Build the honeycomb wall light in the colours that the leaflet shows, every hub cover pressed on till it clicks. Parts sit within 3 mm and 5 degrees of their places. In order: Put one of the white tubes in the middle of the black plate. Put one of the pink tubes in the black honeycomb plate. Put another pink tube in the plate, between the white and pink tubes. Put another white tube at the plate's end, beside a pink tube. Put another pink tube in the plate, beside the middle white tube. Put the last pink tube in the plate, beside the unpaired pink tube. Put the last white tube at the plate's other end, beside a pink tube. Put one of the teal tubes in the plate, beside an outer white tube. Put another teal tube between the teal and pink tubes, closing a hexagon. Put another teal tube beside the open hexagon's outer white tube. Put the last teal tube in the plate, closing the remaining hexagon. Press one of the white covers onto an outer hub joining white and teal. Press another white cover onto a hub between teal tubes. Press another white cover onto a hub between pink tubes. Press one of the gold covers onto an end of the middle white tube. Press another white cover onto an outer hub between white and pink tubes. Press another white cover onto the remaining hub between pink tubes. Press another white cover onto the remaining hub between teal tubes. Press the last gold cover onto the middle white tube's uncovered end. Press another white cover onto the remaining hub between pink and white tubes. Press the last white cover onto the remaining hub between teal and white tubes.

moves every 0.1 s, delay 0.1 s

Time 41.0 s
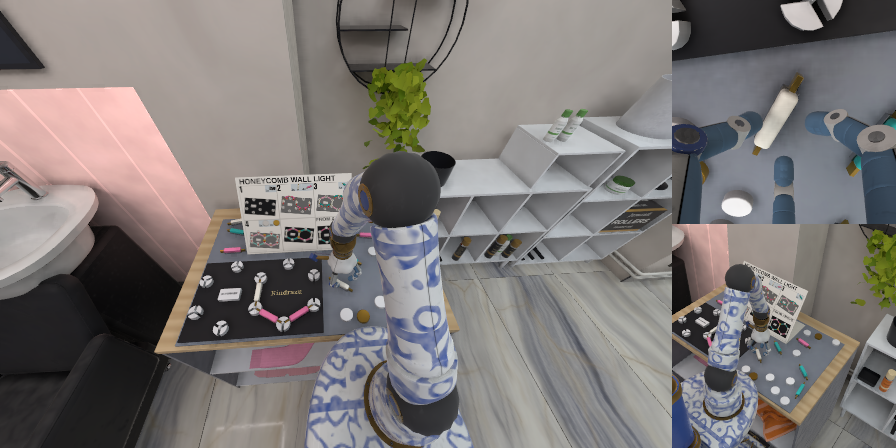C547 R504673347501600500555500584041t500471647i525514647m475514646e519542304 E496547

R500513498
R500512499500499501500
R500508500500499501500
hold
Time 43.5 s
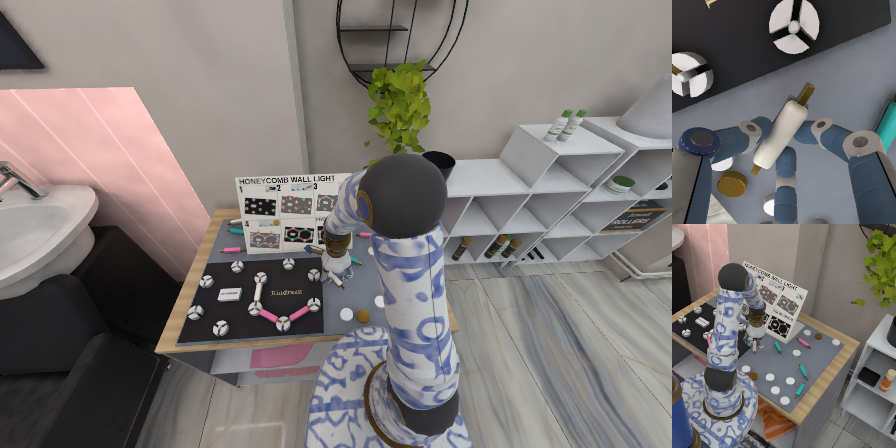C547 R498666344497600500578502562019t500481647i513510645m486510645e518539298 E496547

R473499492498531503500
R475502492498528503500
R477505493498524502500
R482510495499518501500
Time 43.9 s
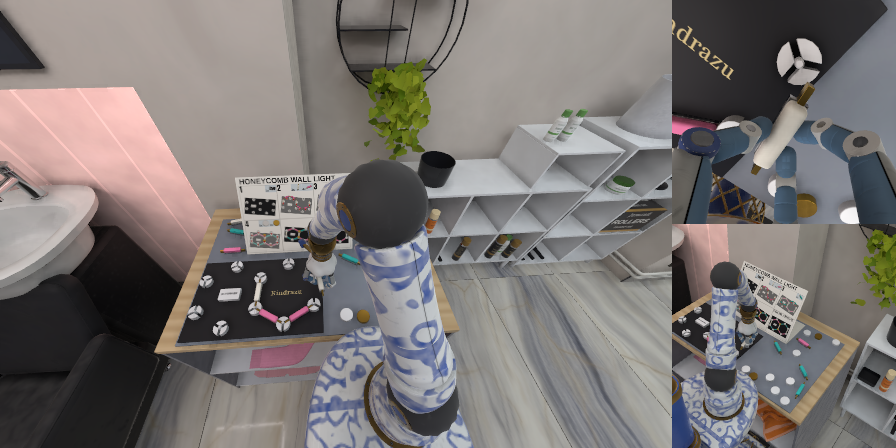C547 R485667340494600499598506518019t500481647i513510645m486510645e511540296 E496547

R489513497500511501500
R496508498
R499502499500501500500
hold
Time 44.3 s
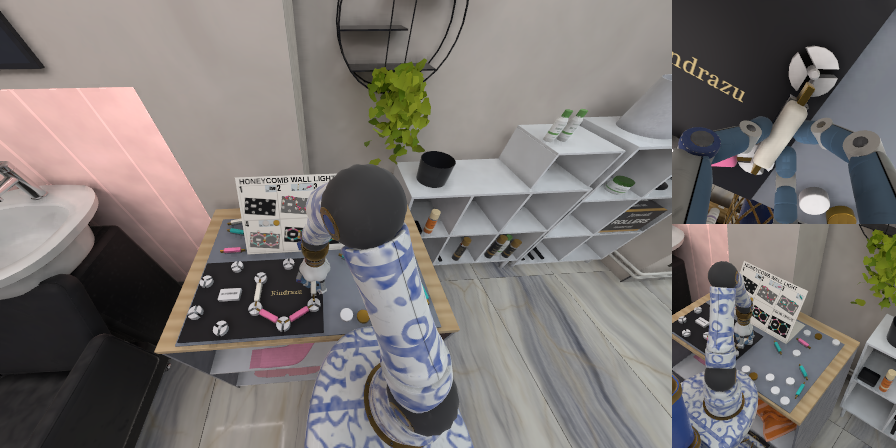C547 R482670339493600500599507508019t500481647i513510645m487510645e508542297 E496547

hold
hold
R500501501
R500503501
R500504501
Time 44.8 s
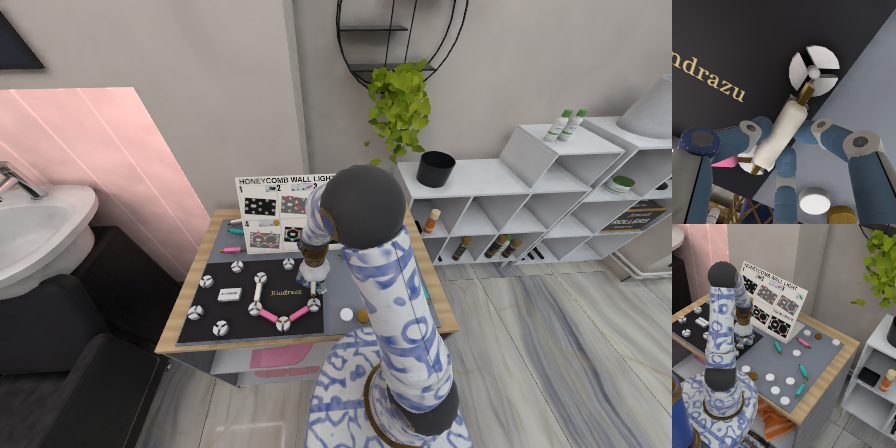C547 R482671340494600500600506508019t500481647i513510645m487510645e507542297 E496547

R500504500
R500505500
R500505500
R500505500
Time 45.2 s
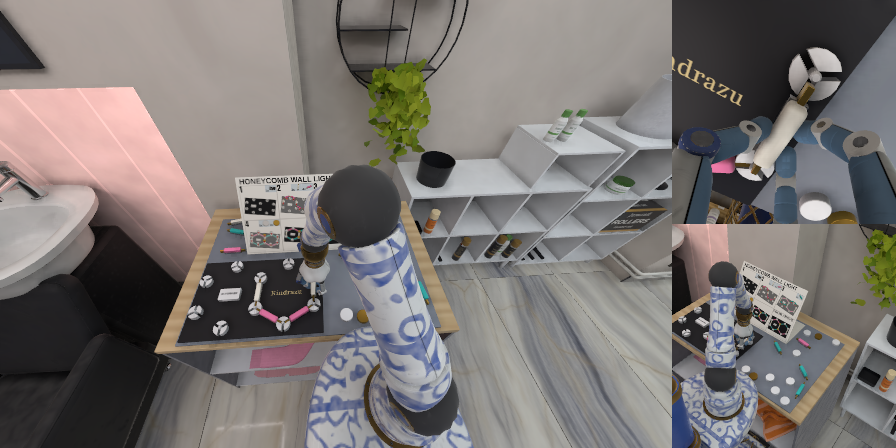C547 R482673340494600500600506508019t500481647i513510645m487510645e506543298 E496547

R501505500
R501505500
R500505500
R499504500
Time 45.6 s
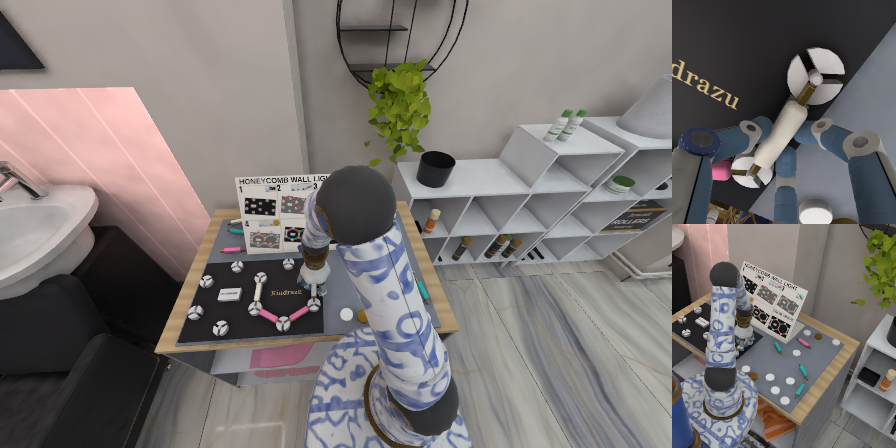C547 R482675340494600500599506508019t500481647i513510645m487510645e506544300 E496547

R500504500
hold
hold
hold
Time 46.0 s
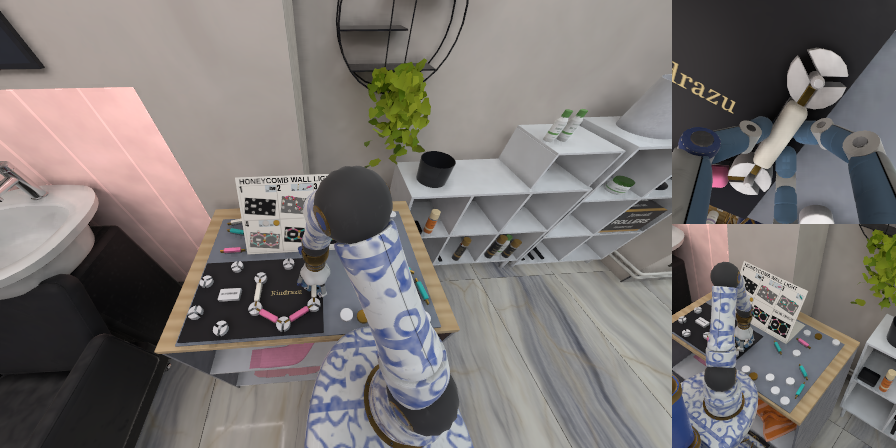C547 R482677340494600500600506508019t500481647i513510645m487510645e505545301 E496547

R500500500t500504499i497497499m502498499
Rt500499500i499500500m501500500
Ri501500500m499500500
Rt500499500i502501500m498501500
Rt500498500i503501500m497501500
Rt500497500i503501500m497501500
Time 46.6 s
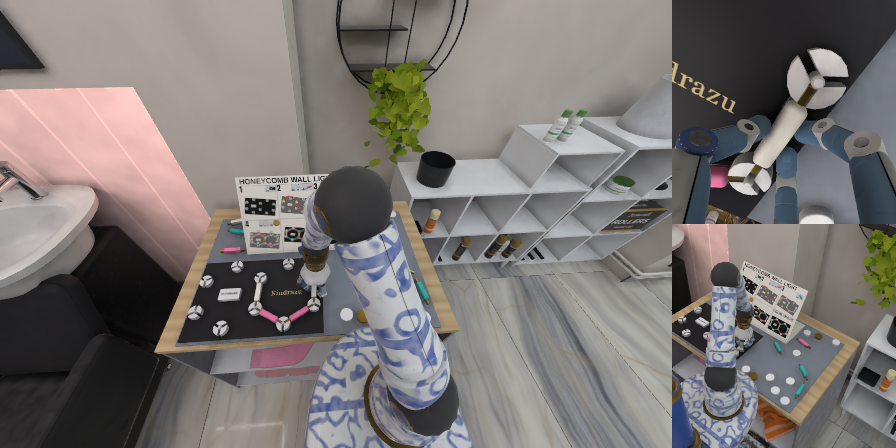C547 R482677340494600500599506508022t500479647i513511646m486511645e505545301 E496547

Rt500492499i509504500m491504500
Rt500494499i509503500m492503501
Rm493502501
Ri504501501
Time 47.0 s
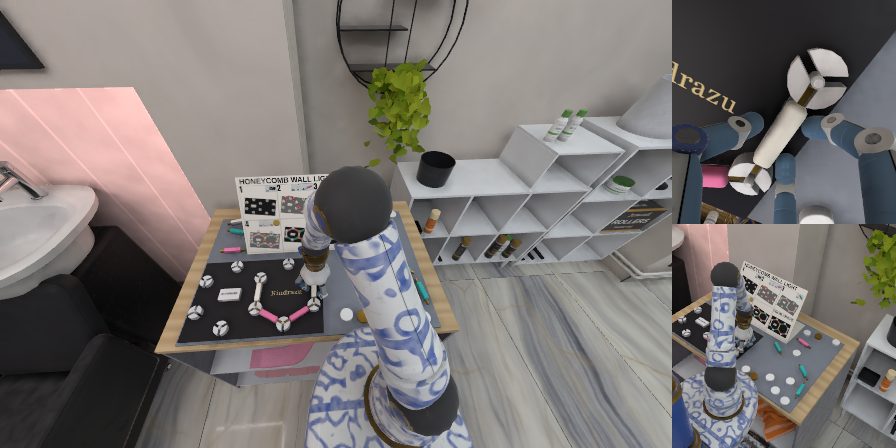C547 R482677340494600500599506508038t500472646i522514646m477514646e505545301 E496547

R500495500i502500501
R500486500
R506478504500498500500
R516474510501494500500
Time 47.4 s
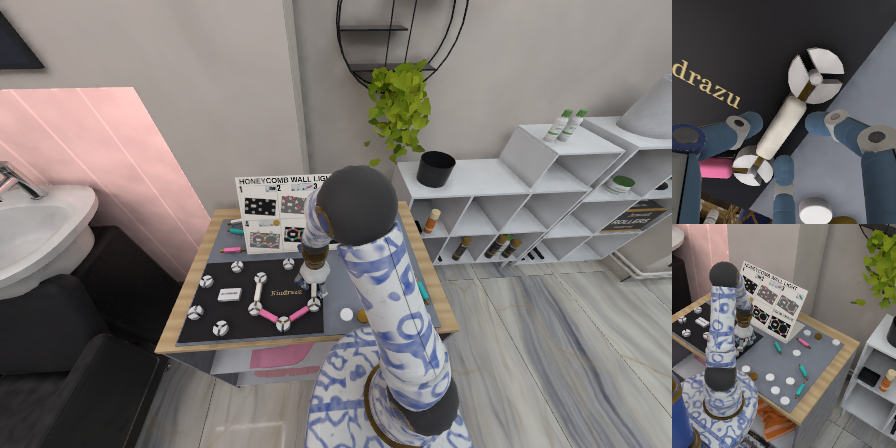C547 R483671341493600500599507509040t500471646i524514647m476514646e508542298 E496547

R526478517502489500500
R535487523502484500500
R540494527502480500500
R541498528503479500500
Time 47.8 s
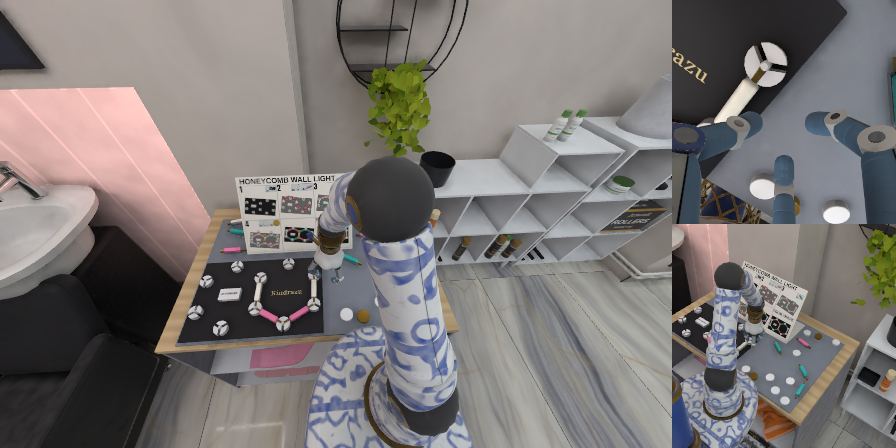C547 R495665349493600501596507528040t500471646i524514647m476514646e515540298 E496547

R539499527504478499500e523503514
R537499528504476499500
R536499530504475499500
R534500531505475499500
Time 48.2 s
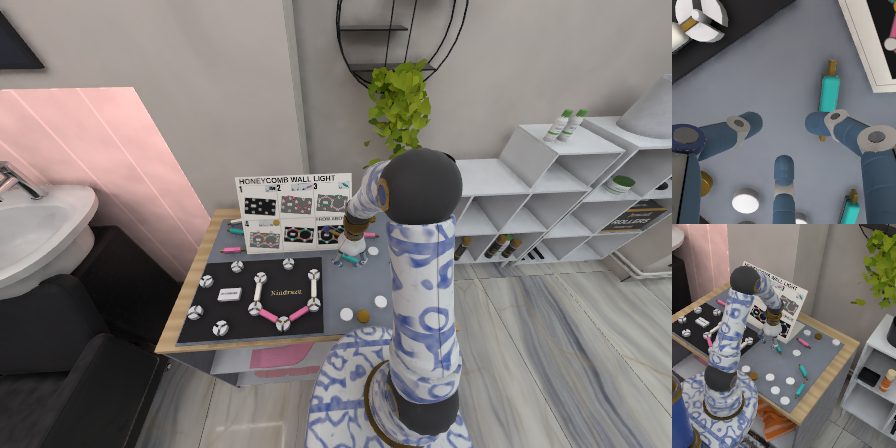C547 R514664363492600504577503564040t500471646i524514647m476514646e527542306 E496547

R531500532505476498500
R530501534504476498500
R528501536504476498500
R527501538504476498500
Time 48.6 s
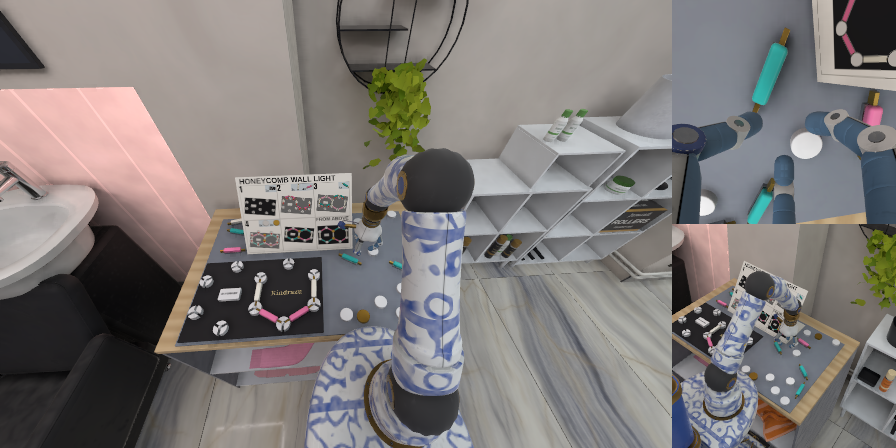C547 R527665378492599507548497588040t500471646i524514647m476514646e536547314 E496547

R524502540504478498500
R521502542504479498500
R512503540504482498500
R499506534504486499500
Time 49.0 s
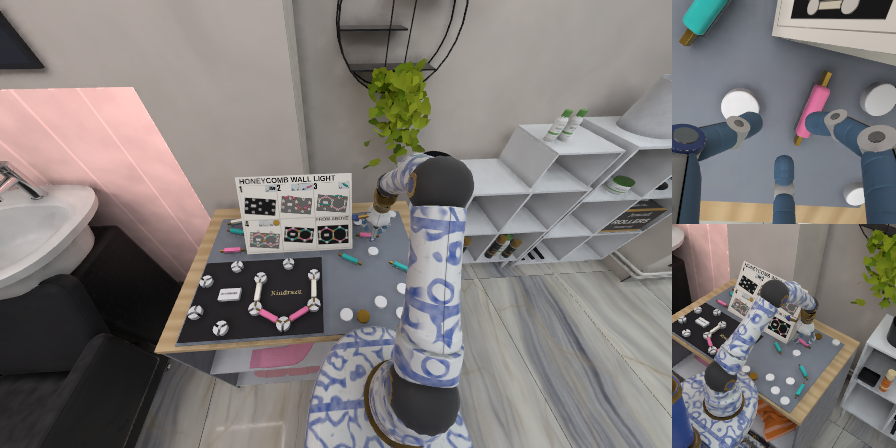C547 R536665394492599509521493598040t500471646i524514647m476514646e541554322 E496547

R491511524503490499500
R492516512502494499500
R496514504501497500500
R499507501501499500500
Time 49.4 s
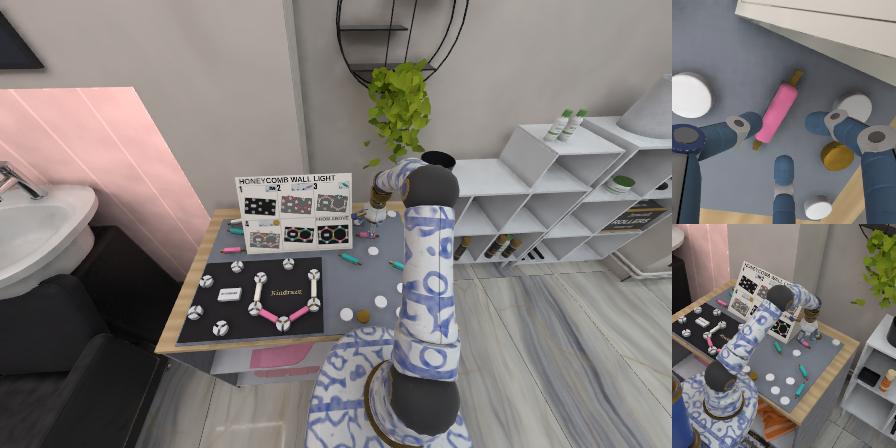C547 R533671403492599511507490599040t500471646i524514647m476514646e542562329 E496547

hold
hold
hold
R498506499
